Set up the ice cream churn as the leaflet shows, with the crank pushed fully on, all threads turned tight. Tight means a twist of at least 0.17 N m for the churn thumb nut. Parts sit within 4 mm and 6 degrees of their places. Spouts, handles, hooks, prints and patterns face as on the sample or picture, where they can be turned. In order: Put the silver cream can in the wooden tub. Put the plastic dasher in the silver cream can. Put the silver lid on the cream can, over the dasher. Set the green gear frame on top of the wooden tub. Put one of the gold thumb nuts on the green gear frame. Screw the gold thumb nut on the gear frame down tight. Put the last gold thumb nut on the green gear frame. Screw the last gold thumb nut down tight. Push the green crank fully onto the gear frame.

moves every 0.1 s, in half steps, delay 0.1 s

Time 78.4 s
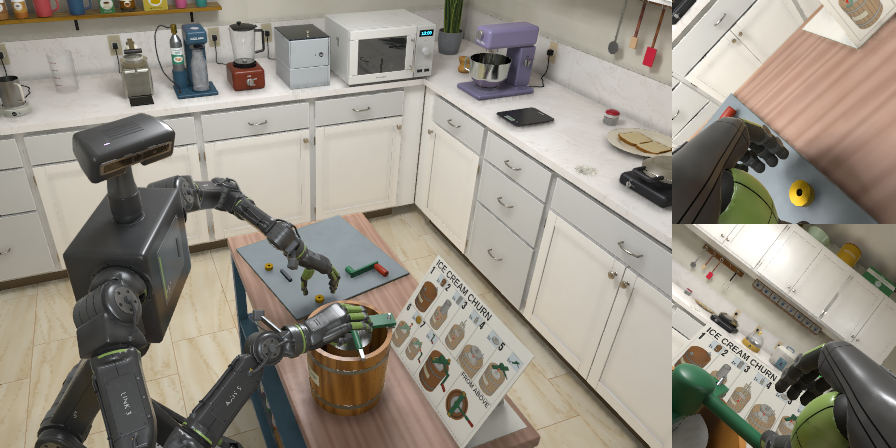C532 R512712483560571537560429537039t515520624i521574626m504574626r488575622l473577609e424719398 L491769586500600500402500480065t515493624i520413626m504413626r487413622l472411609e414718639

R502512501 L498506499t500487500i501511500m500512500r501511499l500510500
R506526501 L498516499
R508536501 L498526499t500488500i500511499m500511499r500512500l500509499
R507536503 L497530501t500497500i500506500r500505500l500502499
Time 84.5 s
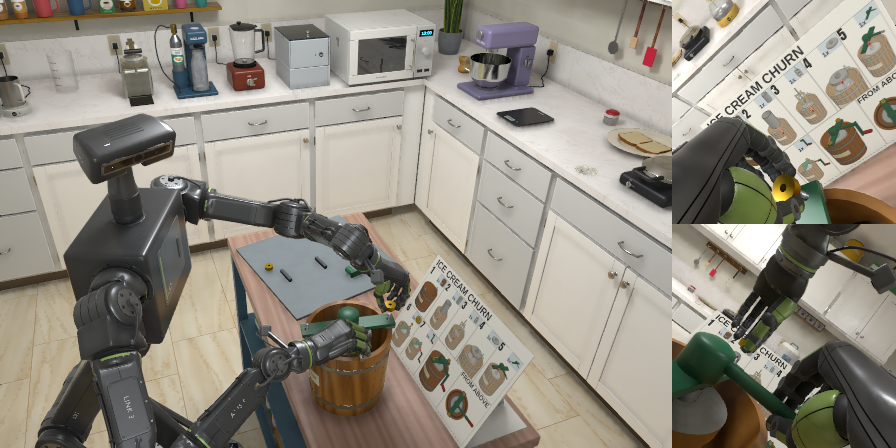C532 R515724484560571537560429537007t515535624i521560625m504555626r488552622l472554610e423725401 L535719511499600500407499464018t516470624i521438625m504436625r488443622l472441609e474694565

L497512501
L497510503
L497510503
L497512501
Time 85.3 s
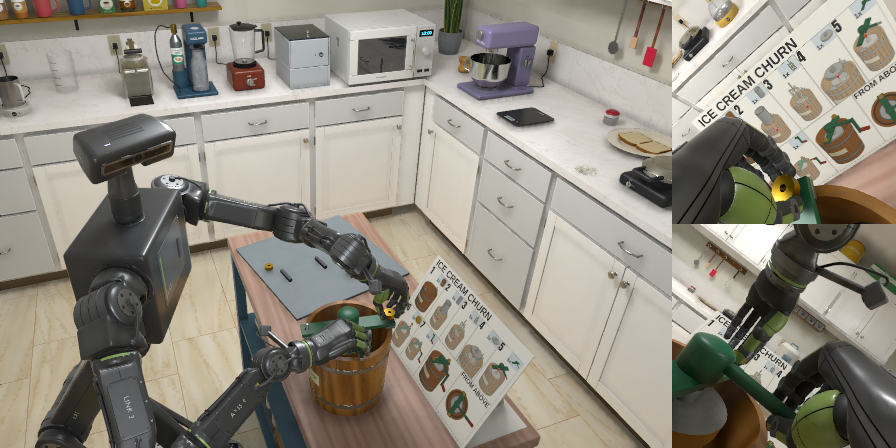C532 R515723484560571538560429537007t515535624i521560625m504555626r488552622l472554610e423724401 L535725510501600501407501464018t515470624i521438625m504436625r488443622l472441609e474698566

L496502505500536500500
L496502505500538500500
L496502505500538500500
L496502505500538500500e499500532
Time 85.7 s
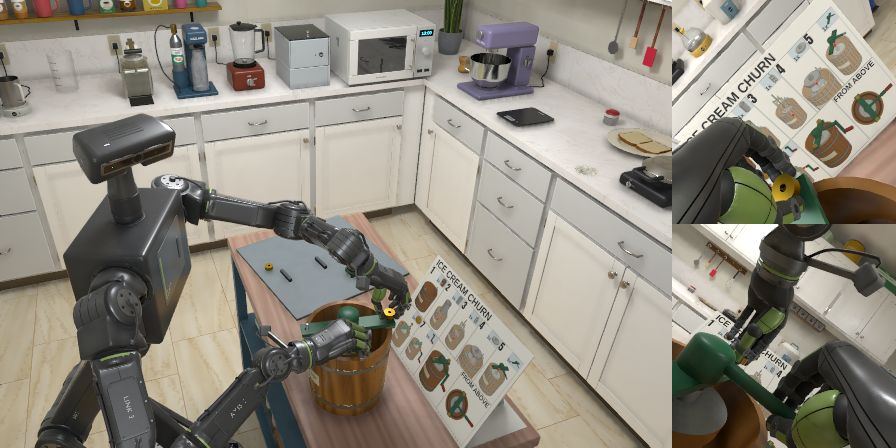C532 R514723484560571538560429537007t515535624i521560625m504555626r488552622l472554610e423725401 L534725510502600500401502487018t516470624i521438625m504436625r488443622l472441609e473699573

L496500505500538500500
L496500505500538500500
L496502505500536500500
L496500505500532500500
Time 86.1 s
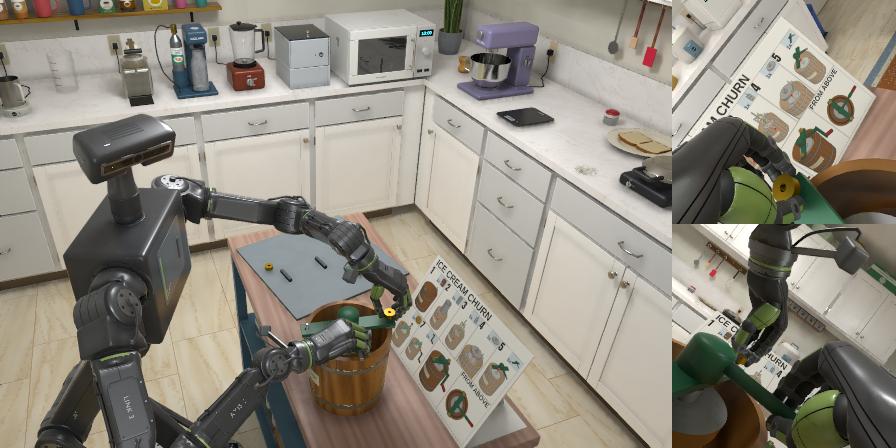C532 R514723484560571538560429537007t515535624i521560625m504555626r488552622l472554610e423725401 L534725510502600500401502515018t516470624i521438625m504436625r488443622l472441609e473700579

L496500505500518500500t500482494
L496500505500506500500
hold
hold
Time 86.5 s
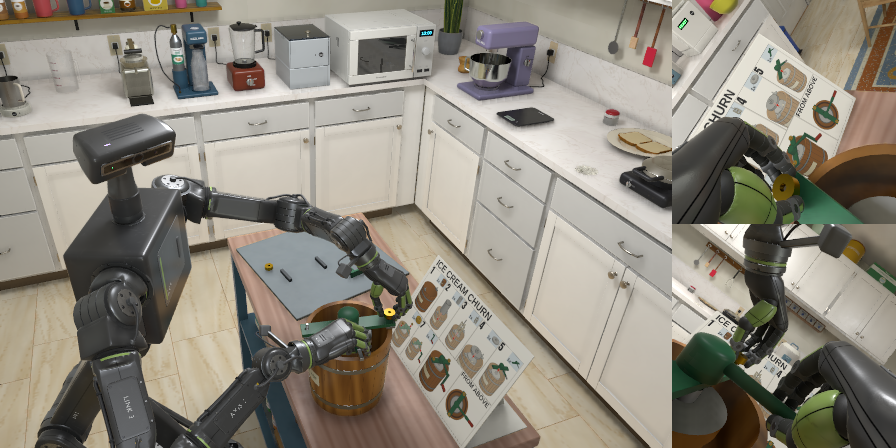C532 R514723484560571538560429537007t515535624i521560625m504555626r488552622l472554610e423725401 L534725510502600500405502530018t515470624i521438626m504436625r488443622l472441609e472700582

L498502506t500491498i500506499m500504499
Lt500501500i500501500m500501500
Lt500502500i500498500m500498500r500498500l500498500
Lt500504500i500496500m500496500r500495500l500495500
Lt500506500i500492499m500493500r500487500l499489500
Li500493499r500490500l499488500
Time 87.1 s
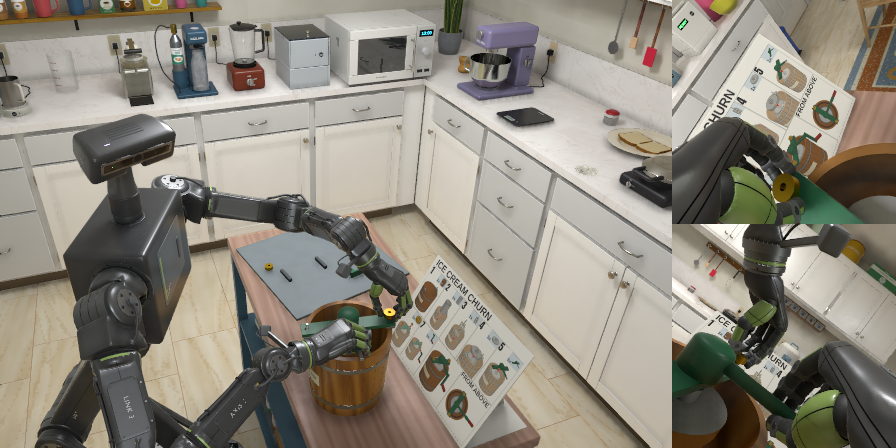C532 R514723484560571537560429537007t515535624i521560625m504555626r488552622l472554610e423725401 L534725511502600500405502530023t515472624i521435626m504434625r488441622l472439609e472700582

Lt500503500i500496499m500498500r500492500l501491500
hold
Li500501500r500498500
hold
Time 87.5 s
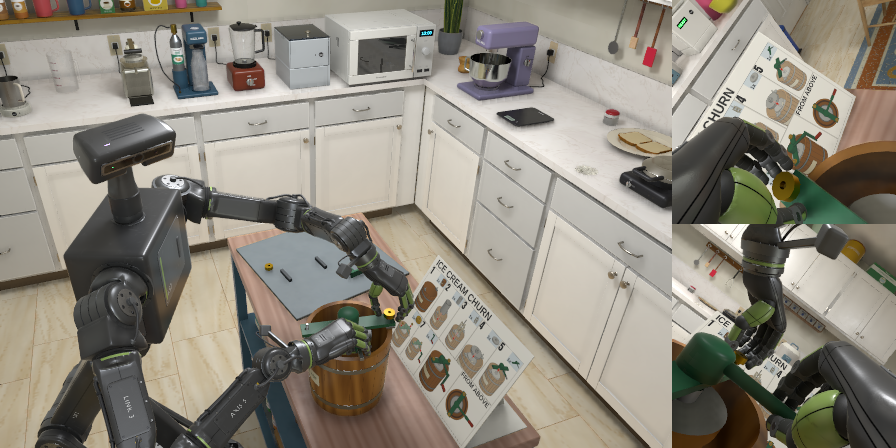C532 R515723484560571538560429537007t515535624i521560625m504555626r488552622l472554610e423724401 L534725511502600500405502530033t515477624i521429625m504429625r488430622l472427610e472700582

L498496504499492502500
L499494506500478504500
L502494505500472504500
L500496504501478503500
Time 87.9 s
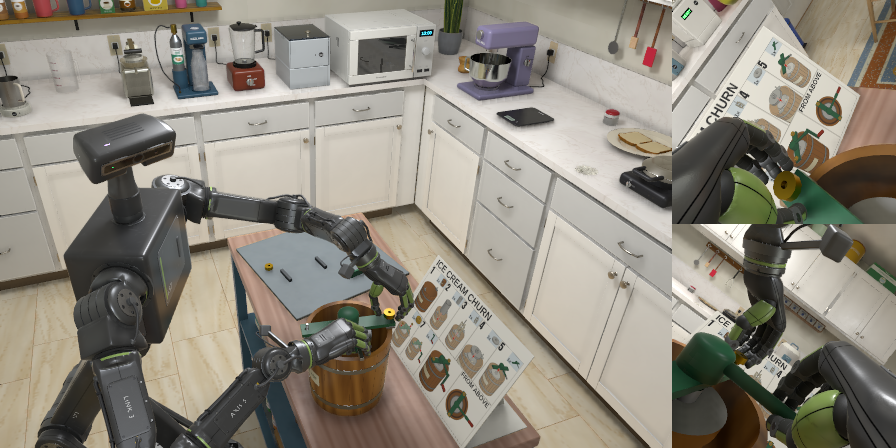C532 R515723484560571537560429537007t515535624i521560625m504555626r488552622l472554610e423724401 L534725511500600500403500523033t515477624i521430625m504429625r487429622l473427610e473700581

L498498504500480500500
L499498502501472498500
L506498502500474500500
L518498503
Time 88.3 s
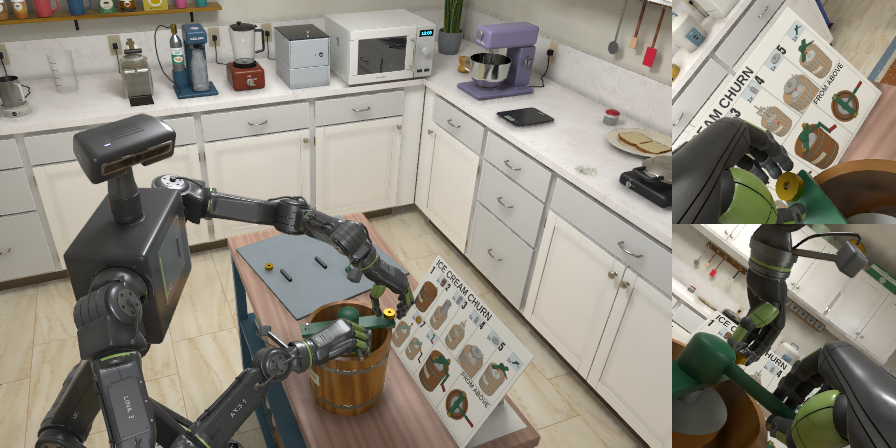C532 R515723484560571537560429537007t515535624i521560625m504555626r488552622l472554610e423724401 L534725511499600500400499504033t515477624i521430625m504429625r487429622l473427610e473699577

L520500513
L514498528t500497500
Rt500518494i500489497m500494497 L500500535t499493499
L480500531t499491499
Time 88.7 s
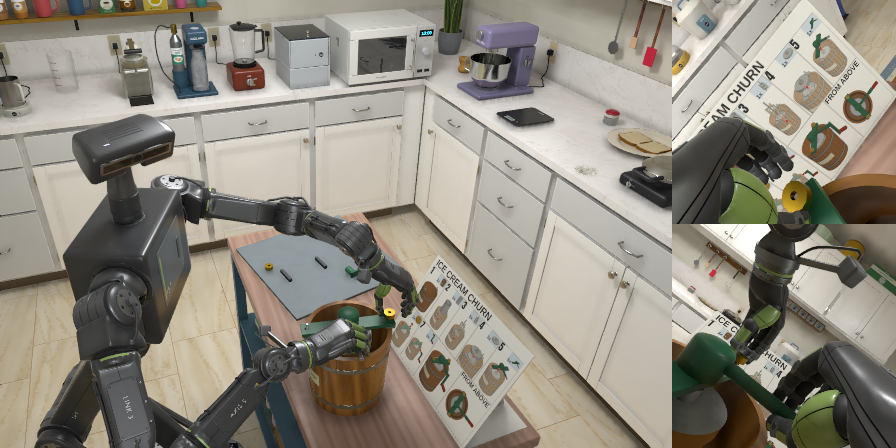C532 R514723484560571538560429537007t515535624i521561625m504555626r488552622l472554610e423725401 L538725513499600500400499498039t516483625i521430625m504429625r487429622l473427610e473698576

L466498518
L463496504t500499500e498502514
L474496489t500501500
L492498477
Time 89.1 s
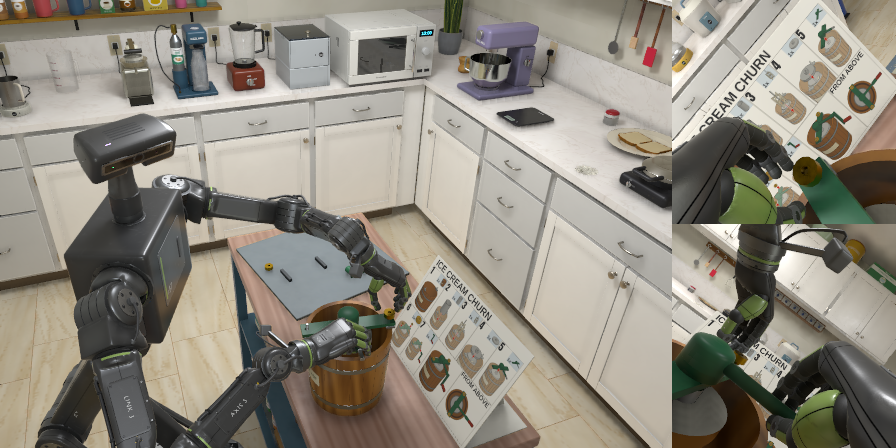C532 R515723484560571538560429537007t515535624i521560626m504555626r488552622l472554610e423724401 L533725517499600500400499498030t515475624i521430625m504429625r487429622l473427610e472700582

L501498468500500500500
L500498461
L496498459i501503500
L497498462i500504500
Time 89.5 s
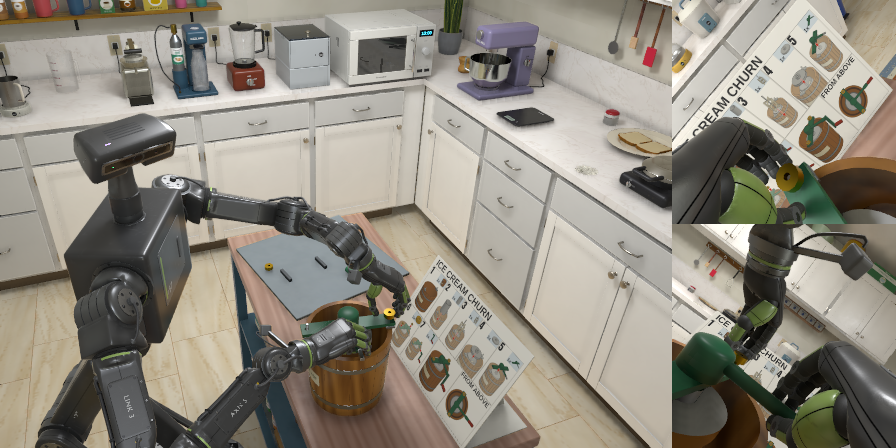C532 R515724484560571538560429537007t515535624i521561626m504555626r488552622l472554610e423724401 L532725511499600500400499498033t515476624i521427625m504429625r487429622l473427610e473699576

L495498461i500501500
L492498464m500504499
L497498472m500502500
L514498488r501504499
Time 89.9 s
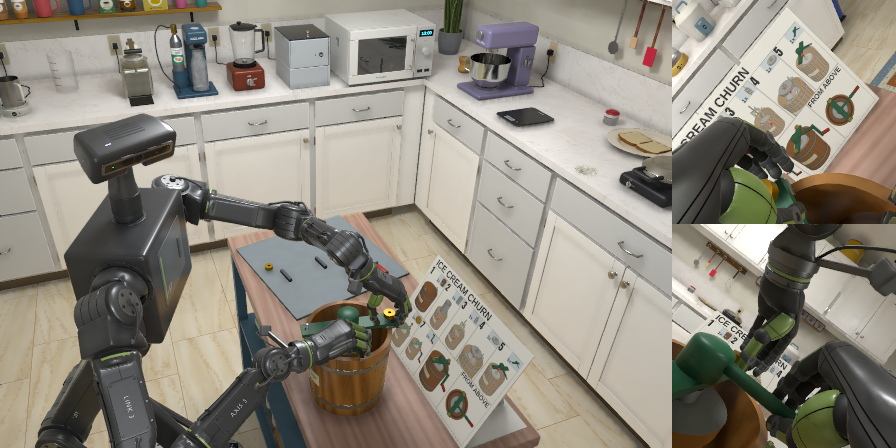C532 R515723484560571538560429537007t515535624i521561626m504555626r488552622l472554610e423725401 L532725503499600500400499498031t515476624i521430625m504429625r487426622l473427610e474698569

L529498515m500499500
L531498544m500499500r500501500
L521498557
L505498548
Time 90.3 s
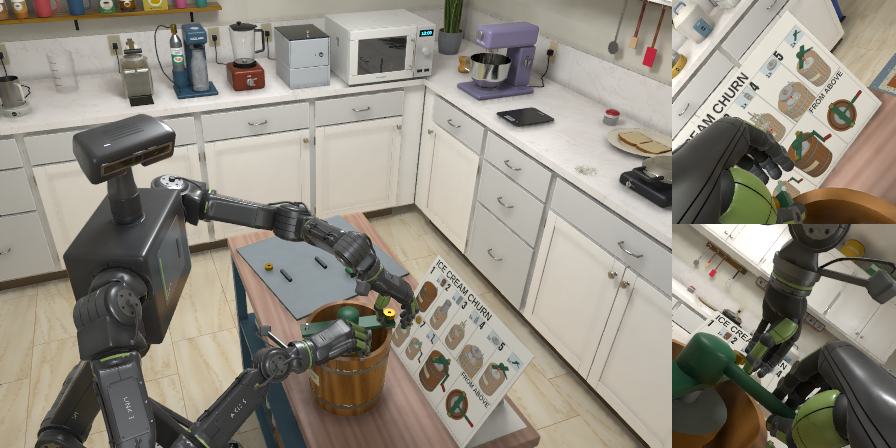C532 R514724484560571538560429537007t515535624i521561626m504555626r488552622l472554610e423725401 L537725505499600500400499498031t515476624i521430625m504430625r488430621l473427610e474697569

L498498540e499502532
L501500544t494498500e499500532
L496500544t492494499e497504532
L480500535t493490499e495508531
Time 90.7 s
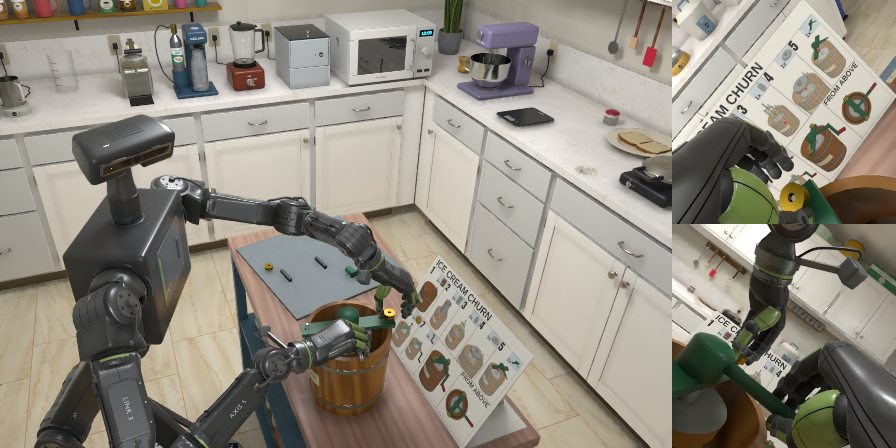C532 R514723484560570538560429537008t515535624i521561626m504555626r488552622l472554610e423725401 L538725513499600500400499498039t519484625i521430625m504429625r488430622l473427610e473698576

L467500516t498494499e497506523
L465498500t501499500e498506510
L475496487t502501500
L491496476
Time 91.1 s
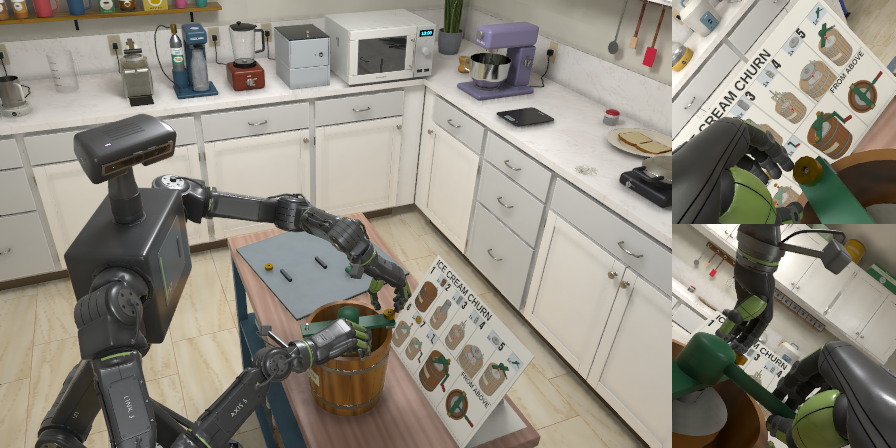C532 R515724484560571538560429537007t515535624i521561626m504555626r488552622l472554610e423725401 L533725517499600500400499498030t513475624i521430625m504429625r488430622l473427610e472700582

L500498470
L499498462
L497498457
L498498460i500504500
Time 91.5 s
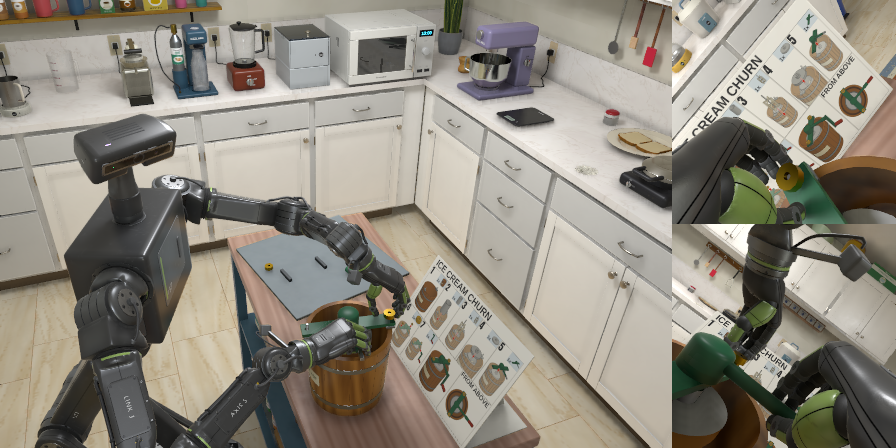C532 R515723484560571538560429537007t515535624i521561626m504555626r488552622l472554610e423725401 L532725511499600500400499498033t514476624i521427626m504429625r488430622l473427610e473699576

L495498461m501503499
L491498466i500501500m501504499
L497498472i500499500
L514498488i500499500m500500501
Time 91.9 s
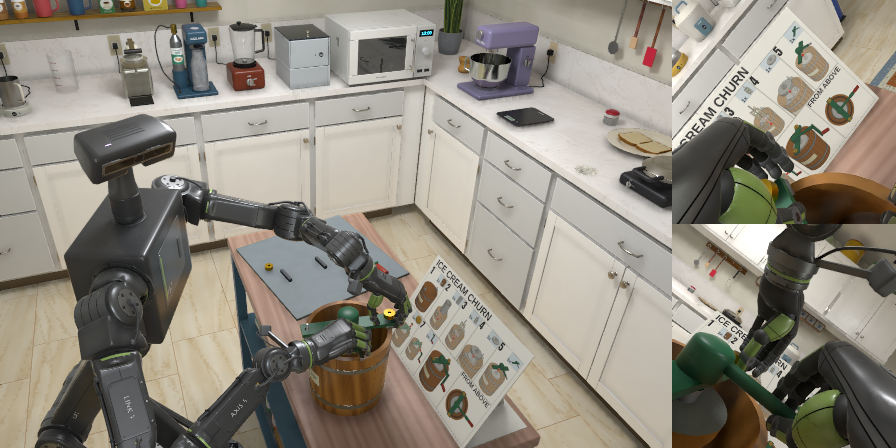C532 R515723484560571538560429537007t515535624i521561626m504555626r488552622l472554610e423725401 L532725503499600500400499498031t514476624i521431626m504430625r487426622l473427610e474698569

L529498515m500499500
L532498542
L522498555
L505498550
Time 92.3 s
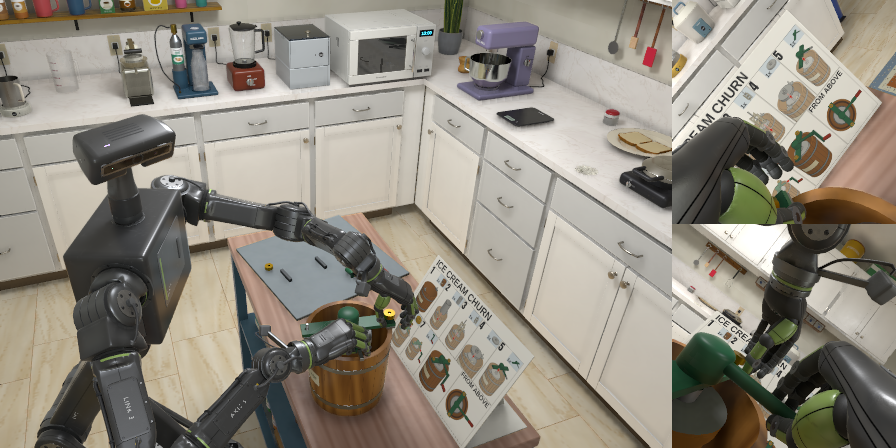C532 R514724484560571538560429537007t515535624i521561626m504555626r488552622l472554610e423725401 L537725505499600500400499498031t514476624i521430625m504430625r487429622l473427610e474697569

L488498534
L476498520
L478498510t493497500e499500513
L488498503t496497500
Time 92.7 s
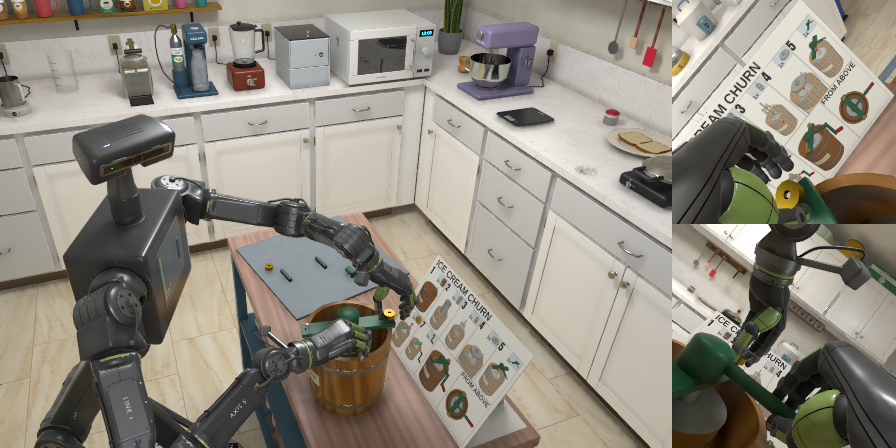C532 R514723484560571537560429537007t515535624i521561626m504555626r488552622l472554610e423725401 L536725511499600500400499498034t517478624i521430625m504429625r487429622l473427610e473699575

Lt499499500
Lt501500500
hold
hold
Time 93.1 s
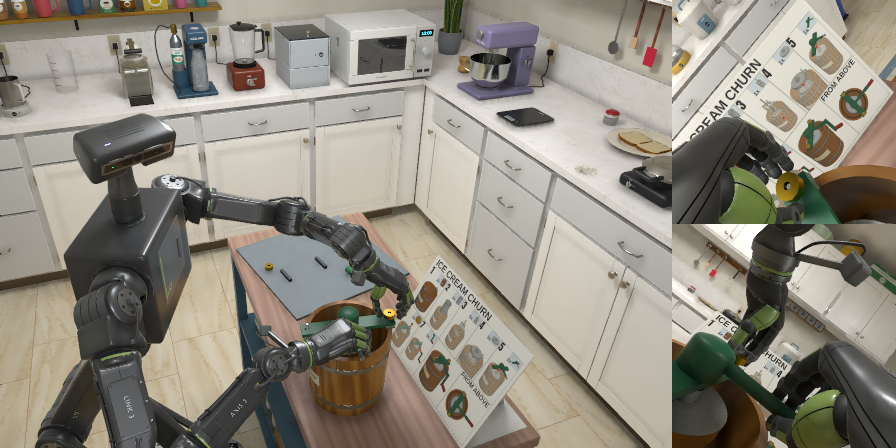C532 R515723484560571538560429537007t515535624i521561626m504555626r488552622l472554610e423725401 L535725512499600500400499498031t514476624i521430625m504429625r487429622l473427610e473699576

L510496502
L520494504501498498500
L517496516
L507496529
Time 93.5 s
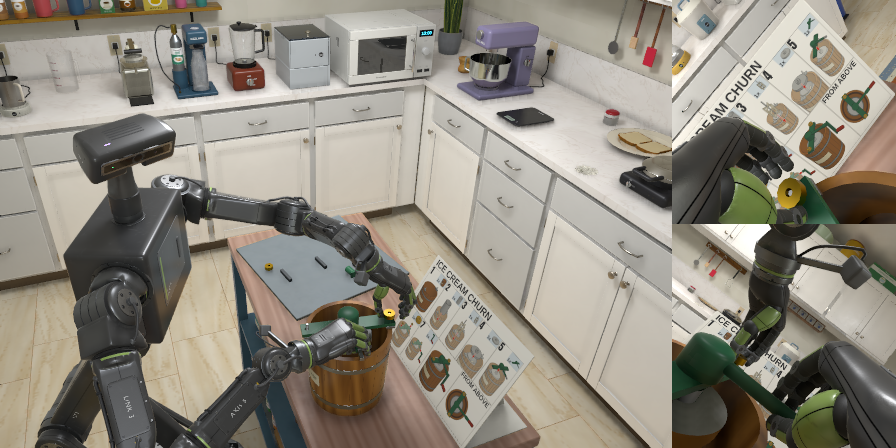C532 R514723484560571538560429537007t515535624i521561626m504555626r488552622l472554610e423725401 L537725511499600500400499498036t514481625i521430625m504429625r487429622l473427610e474698575

L489498535498500499500t500492499
L471498527t500492499
L465498511t500496499
L469496495t501500500
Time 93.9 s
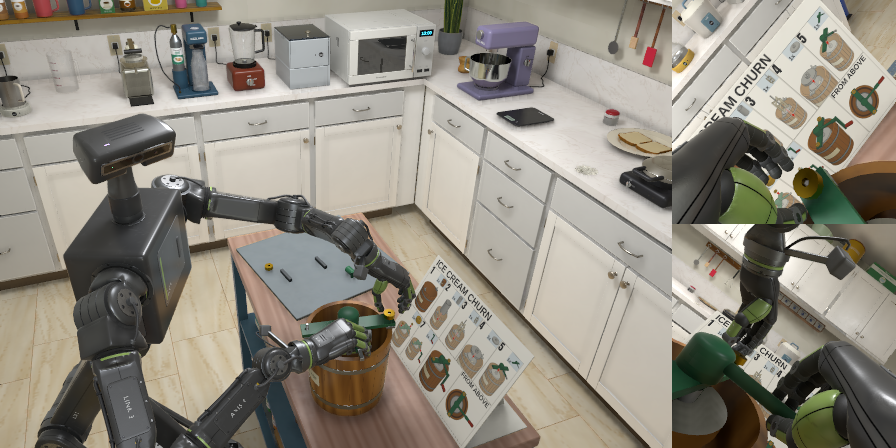C532 R515724484560571537560429537007t515535624i521561626m504555626r488552622l472554610e423725401 L535725517500600500400500497032t515476624i521430625m504429625r487429622l473427610e473700580

L484498482t500501500
L497500472
L501498463
L498498460t500501500i501504499
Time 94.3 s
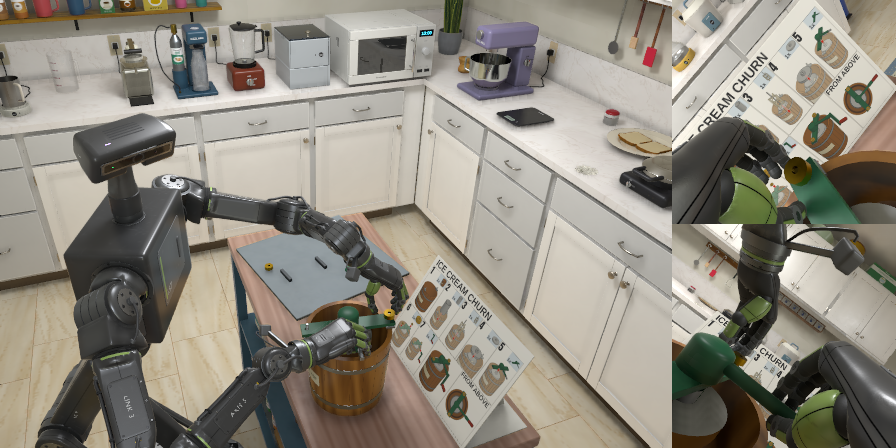C532 R515723484560571538560429537007t515535624i521561626m504555626r488552622l472554610e423724401 L532725514500600500400500497033t515476624i520426626m504429625r487429622l473427610e473700579

L496498459i501505499
L496498459m500503500
L492498462i500501500
L491498466i500499500
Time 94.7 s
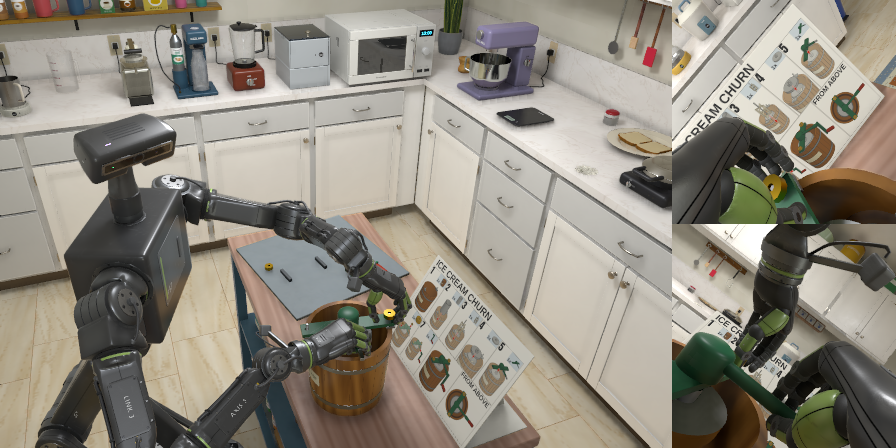C532 R515723484560571538560429537007t515535624i521561626m504555626r488552622l472554610e423724401 L532725506500600500400500497032t515477624i521431625m504428625r487427622l473427610e473699571

L504500480e502488479
Rt500517493i499488495m500494497 L522498499r501505499
L530496531r500501500
L528498551m500499500
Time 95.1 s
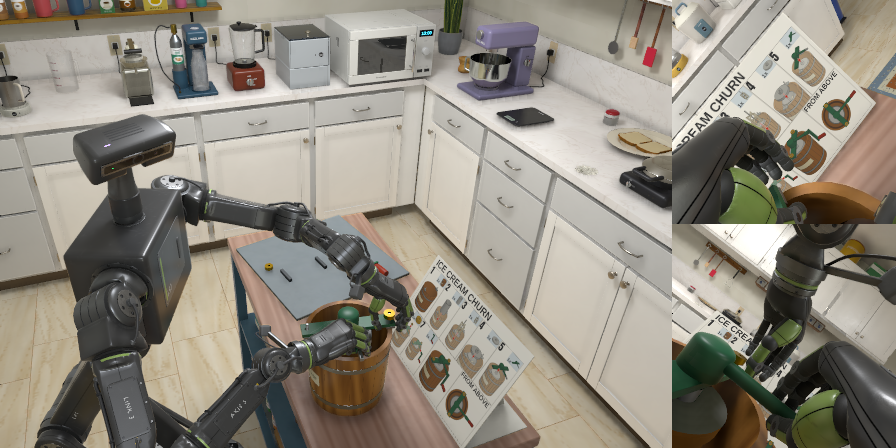C532 R514724484560571538560429537007t515535624i521561626m504555626r488552622l472554610e423725401 L534725501500600500400500498032t515477624i521430625m504430625r488429622l473427610e474697567

L514500554
L499498543
L497498542t497500500
L501498544t493497500
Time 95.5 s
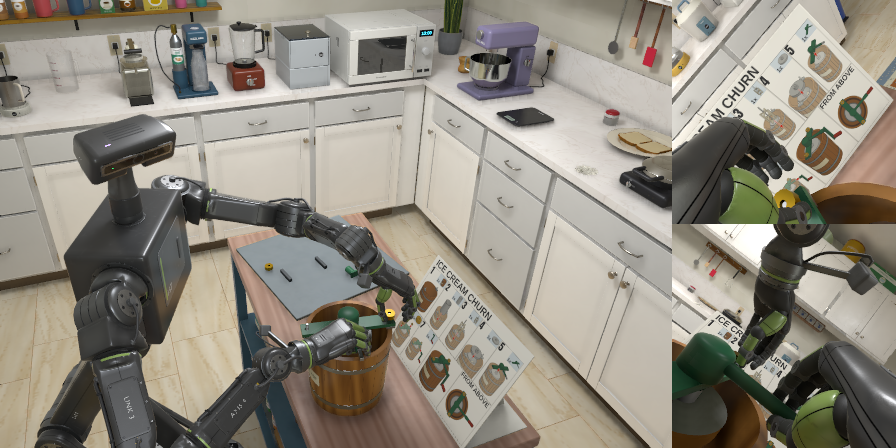C532 R514723484560571538560429537007t515535624i520560625m504554625r488552622l472554610e423725401 L538725510500600500400500498035t520479625i521430625m504429625r487430622l473427610e474698573

L488498538t493493499
L472498525t495492499
L464498508t499497500
L469498495t501500500
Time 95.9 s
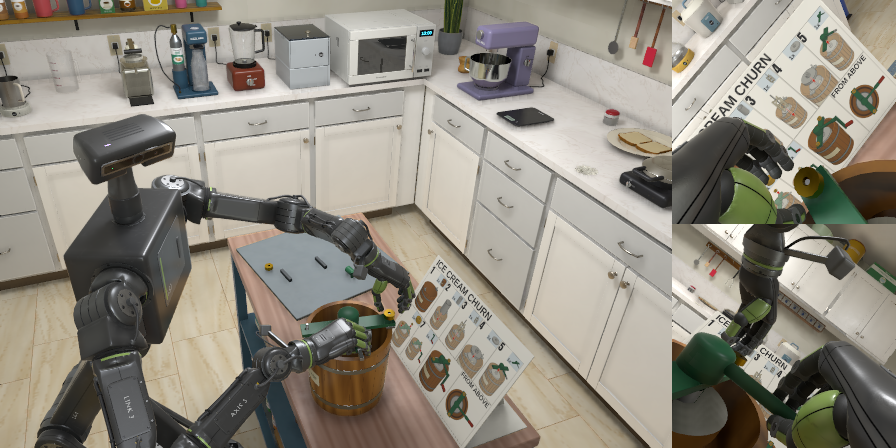C532 R515723484560571537560429537007t515535624i520560625m504554625r488552622l472554610e423725401 L535725517500600500400500497032t513476624i521430625m504429625r487430622l473427610e473700580

L486498483t502501500
L497498471
L501498463i500502500
L498498460i500504500
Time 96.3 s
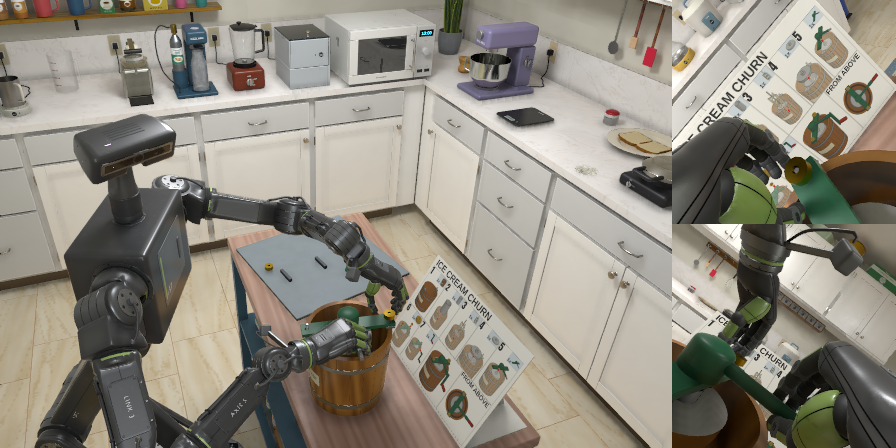C532 R515723484560571537560429537007t515535624i520560625m504554625r488552622l472554610e423725401 L532725514500600500400500497033t514476624i521426625m504429625r487430622l473427610e473700579

L496498459i500505500
L494498458m500502500e504488460
L492498462i500501500m500504499e502490464
L491496466i500499500m500503499e501494468
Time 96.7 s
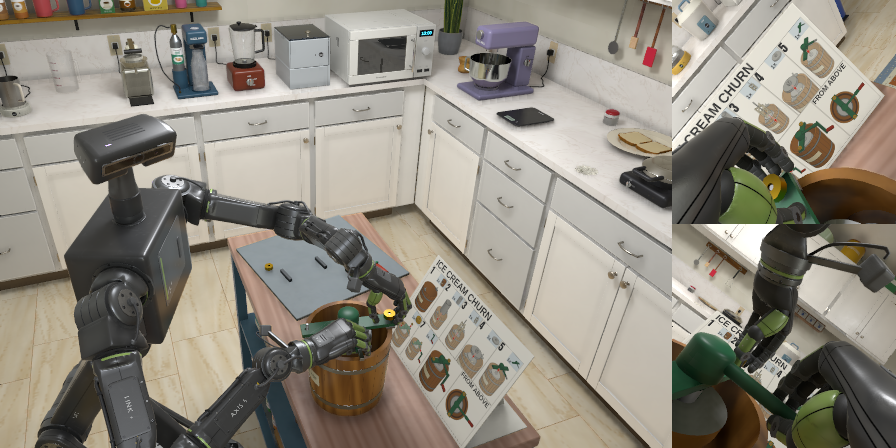C532 R515723484560571537560429537007t515535624i520560625m504555625r488552622l472554610e423725401 L532725506500600500400500497032t515476624i521431625m504427626r487427622l473427610e474699571

L504498480r501505499e501492477
L524498500r501505499
L531498529
L528498551m500499500r500499500
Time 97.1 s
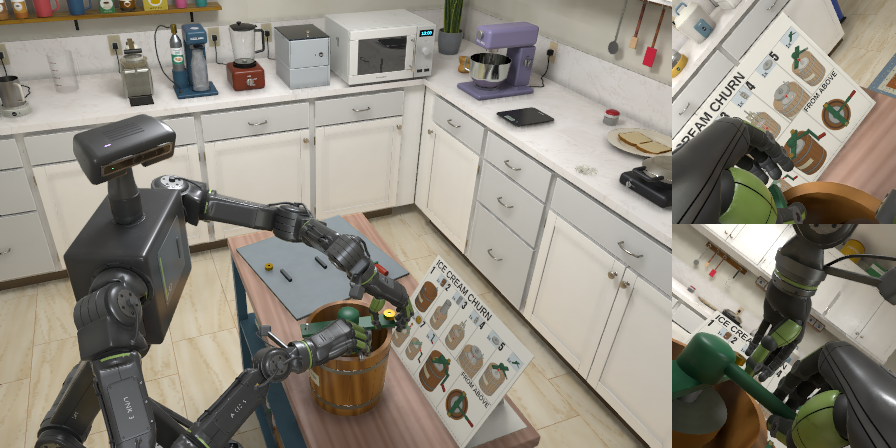C532 R514724484560571538560429537007t515535624i520560625m504554625r488552622l472554610e423725401 L534725501500600500400500498031t515476624i521430625m504430625r488430622l473427610e474697567

L514498554r500499500
L497498542
L497498542
L501498544t494497500
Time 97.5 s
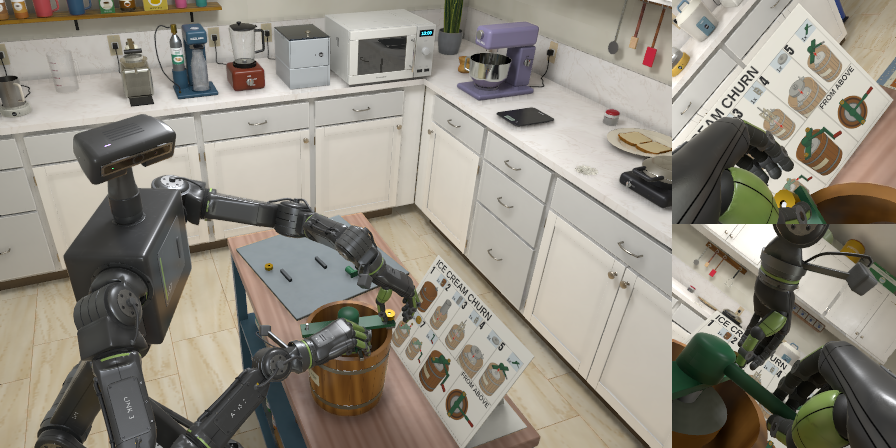C532 R514723484560571537560429537007t515535624i520560625m504554625r488552622l472554610e423725401 L537725510500600500400500498034t520479625i521430625m504429625r488429622l473427610e474698573

L488498538t493493499
L471498527t495492499
L466498509t499497500
L470498494t501500500
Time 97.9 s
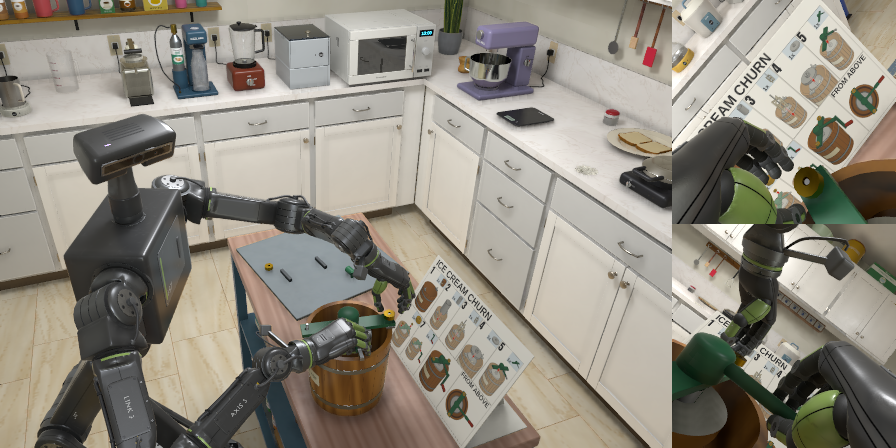C532 R515723484560571537560429537007t515535624i520560625m504555625r488552622l472554610e423725401 L535725517500600500400500497032t513476624i521430625m504429625r488429622l473427610e473700581

L484498482t502501500
L497498472
L501498463e506488466
L499498458i501504499e506488461
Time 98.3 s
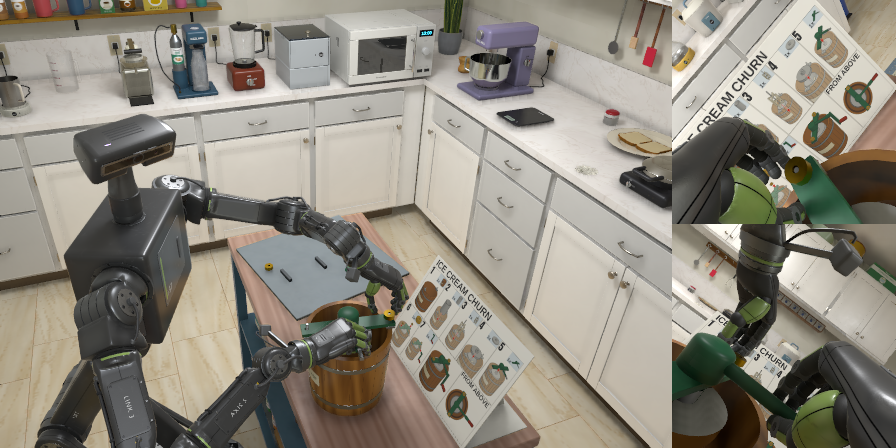C532 R515723484560571537560429537007t515535624i520560625m504554625r488552622l472554610e423725401 L532725514500600500400500497033t514476624i520427626m504429625r488429622l473427610e473701579

L496498459e505488463
L494498458m501502500e503492462
L492498462m501504499
L493498466i500499500m501503500
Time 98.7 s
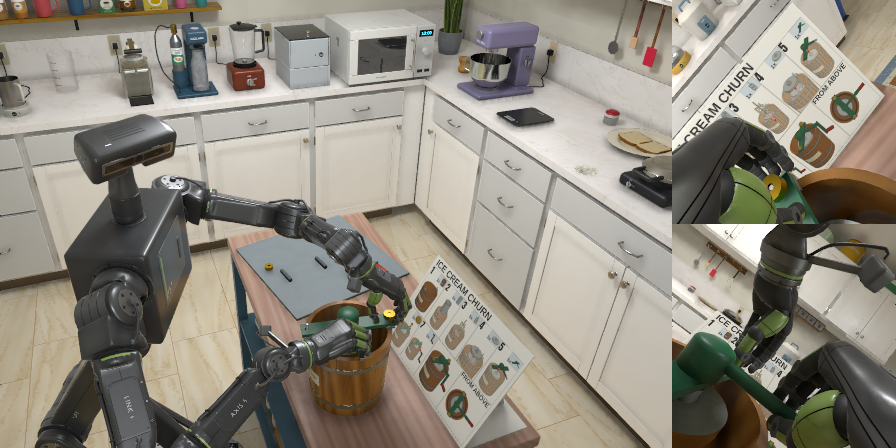C532 R515724484560571537560429537007t515535624i520560625m504555625r488552622l472554610e423725401 L532726506500600500400500497032t515476624i521430625m504427625r487427622l473427610e474698571

L506498481m500501500r500505499
L522496499r500505499
L531496529r500502500
L528498551r500499500
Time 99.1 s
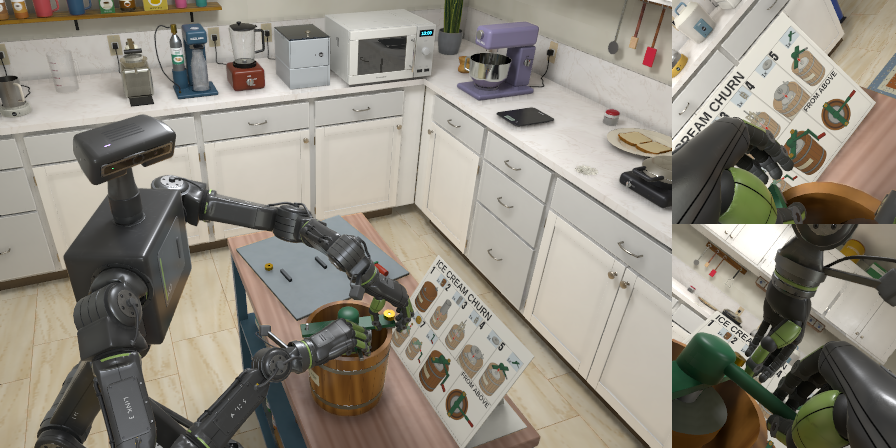C532 R514723484560571538560429537007t515535624i520560625m504555625r488552622l472554610e423725401 L534725501500600500400500498031t515476624i521429625m504430625r487430621l473427610e474697566

Rt499517494i500488496m501495498 L513500556
L495498541r500499500
L481498524
L475498513t494498500
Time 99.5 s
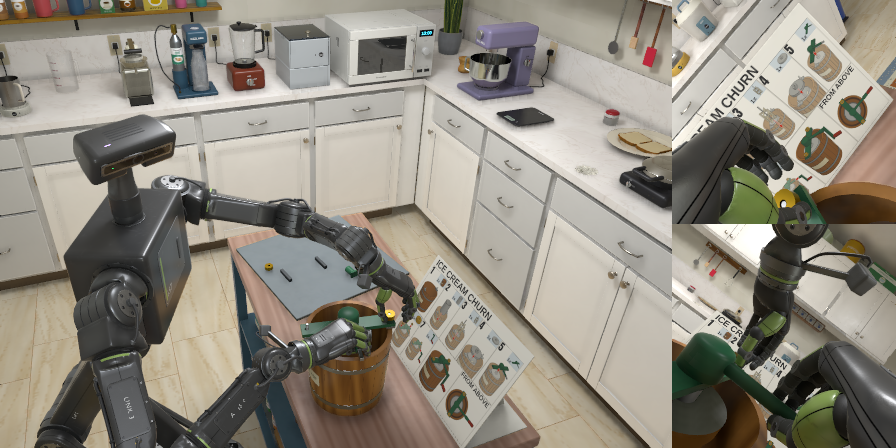C532 R514723484560571537560429537007t515535624i521561625m504555626r488552622l472554610e423725401 L537725509500600500400500498034t520479625i521429625m504430625r487429621l473427610e474698573

L481498505t495497500
Lt499499500
R497498503
Lt501500500
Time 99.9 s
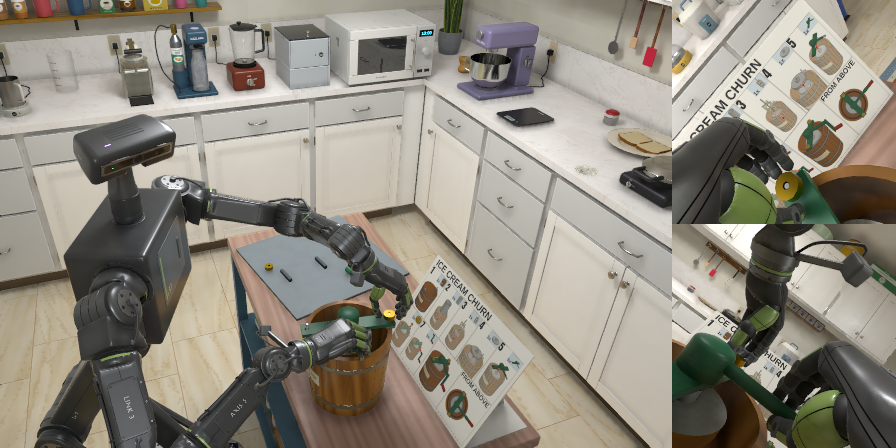C532 R515723484560571537560429537007t515535624i521560625m504555626r488552622l472554610e423725401 L534726511500600500400500497031t514476624i521429625m504430625r487429621l473427610e473700576

hold
hold
L511496505
L525496508
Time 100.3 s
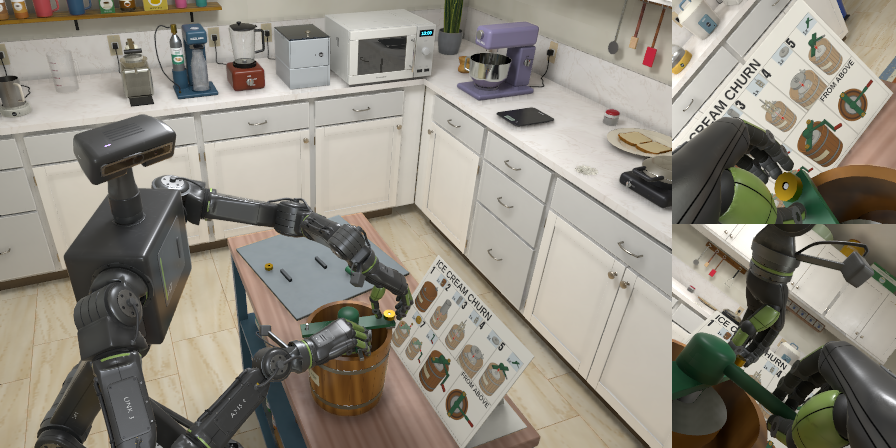C532 R515723484560571537560429537007t515535624i521560625m504555626r488552622l472554610e423725401 L534726511500600500400500498032t514476624i521429625m504430625r487429621l473427610e473700576

L520498519
L508498532
L489498535t500491499
L471500527t500491498e495506531
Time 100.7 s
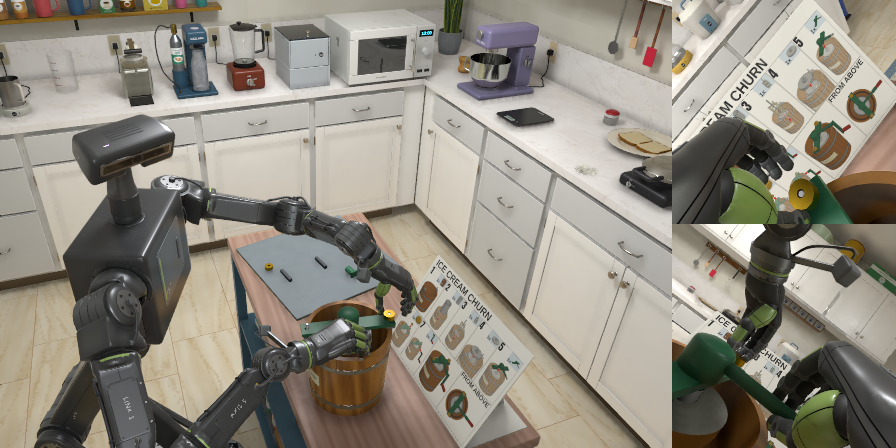C532 R514723484560571538560429537007t515535624i521560625m504555626r488552622l472554610e423725401 L537725515500600500400500498036t515481625i521429625m504430625r487429621l473427610e473699577

L465498511t500497499e498500521
L469496495t500501500e498504504
L484498482e503502484
L497498472
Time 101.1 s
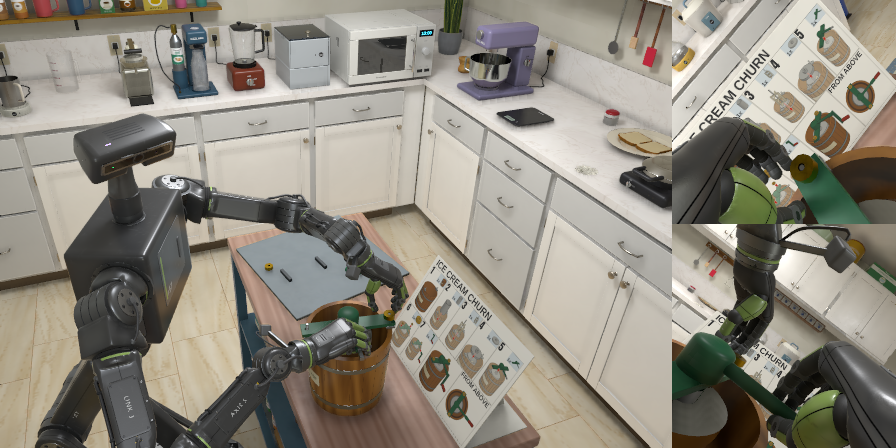C532 R515723484560571537560429537007t515535624i521560625m504555626r488552622l472554610e423725401 L532725516500600500400500497031t515476624i521429625m504430625r487429621l473427610e472700582

Rt500517494 L501498463
L499498458i500504500
L496498459
L494498458
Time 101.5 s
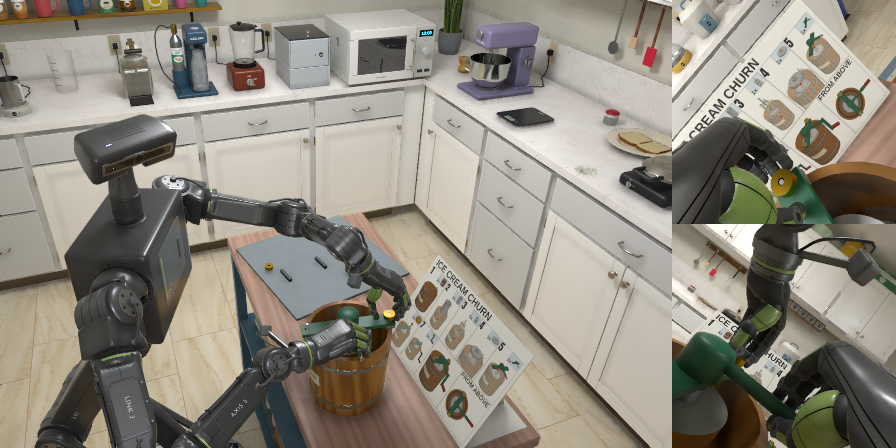C532 R515724484560571537560429537007t515535624i521560625m504554626r488552622l472554610e423725401 L533726509500600500400500497033t515477624i521429625m504427626r487429621l473427610e473699575

L491498459500502500500
L492496468i500499500
L504496480r501505499
L523498501r501505499
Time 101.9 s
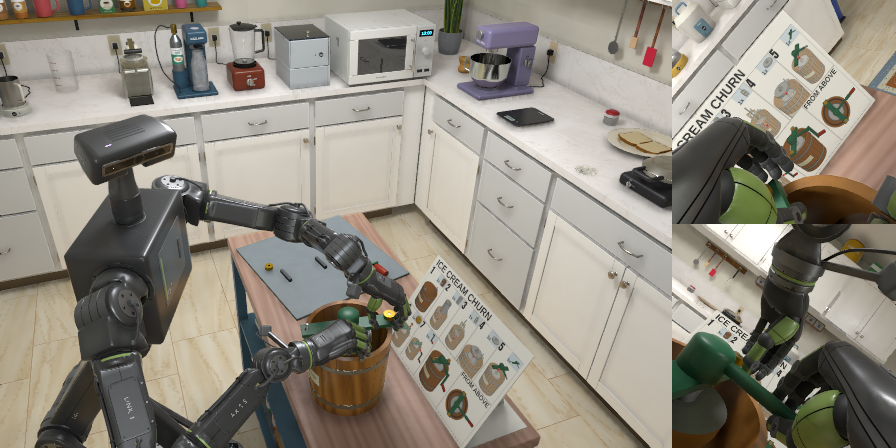C532 R515724484560571537560429537007t515535624i521560625m504555626r488552622l472554610e423725401 L532725501499600501400499498031t515477624i521430625m504430625r487427622l473427610e474698568

L532498531r500502500
L527498553r500500501
L512498553
L496496540r500499500
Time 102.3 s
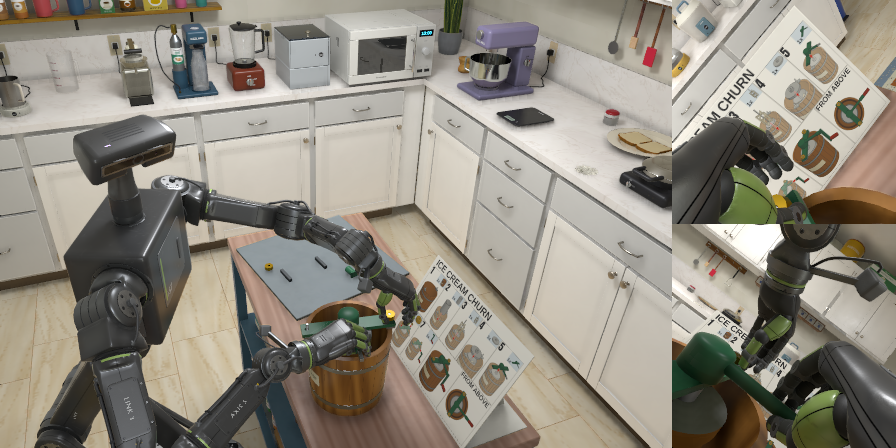C532 R515724484560571537560429537007t515535624i521560625m504554626r488552622l472554610e423725401 L538726508499600500400499498032t517477624i521429625m504430625r488430622l473427610e474698570

L483498525t496499500e498502525
L474498515500496500500t492499500
L479498508500484500500t489501500
L489498504500472500500
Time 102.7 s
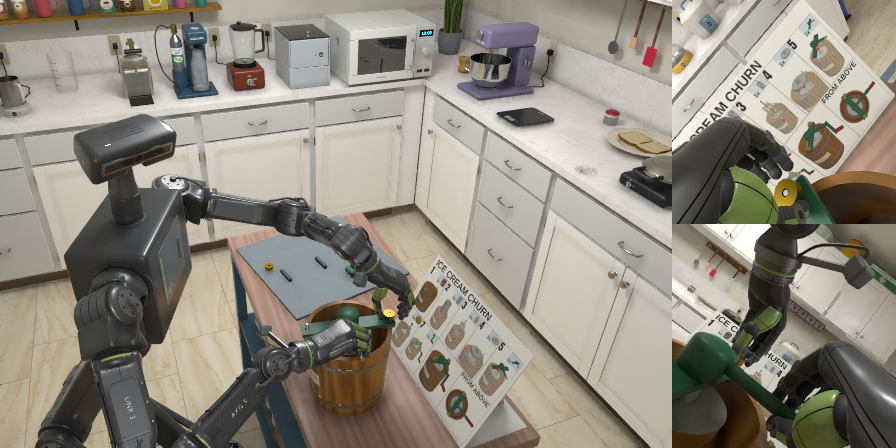C532 R515724484560571537560429537007t515535624i521560625m504554626r488552622l472554610e423725401 L535725511500600500400500495031t516476624i521429625m504430625r488429622l473427610e473699575

L494498498502472501500t499500500
L496498498502476501500t502500500
L497498501500474500500
L498496504500470500500
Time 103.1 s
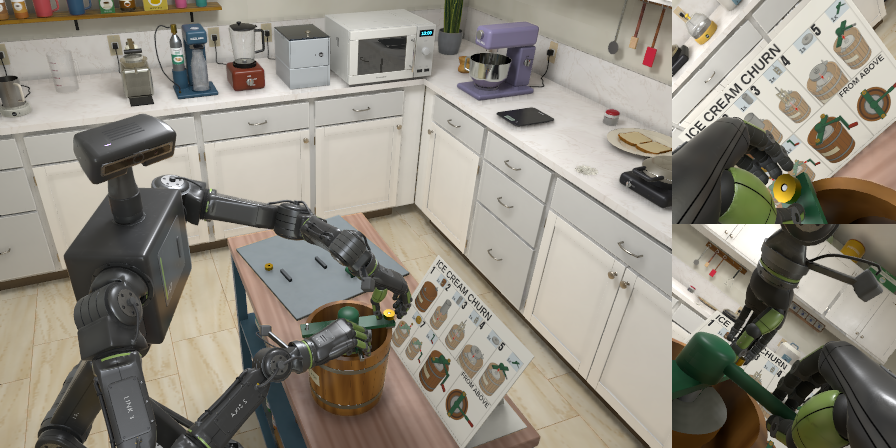C532 R515724484560571538560429537007t515535624i521560625m504554626r488552622l472554610e423725401 L534726511499600501403500475032t514476624i521429625m504430625r488429622l473427610e474698571

L499496502500480500500
hold
L497498503
hold
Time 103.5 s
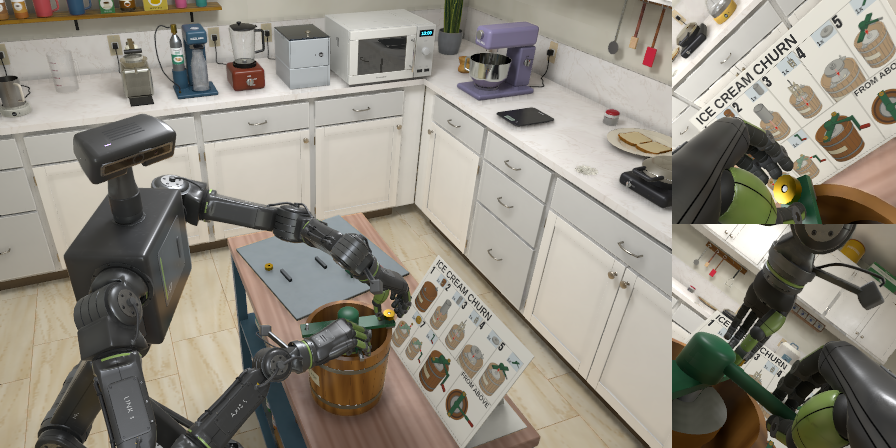C532 R515724484560571537560429537007t515535624i521560625m504554626r488552622l472554610e423725401 L535725511499600500407499464031t514476624i521429625m504430625r488429622l473427610e474698567

hold
hold
Rt501517494
hold
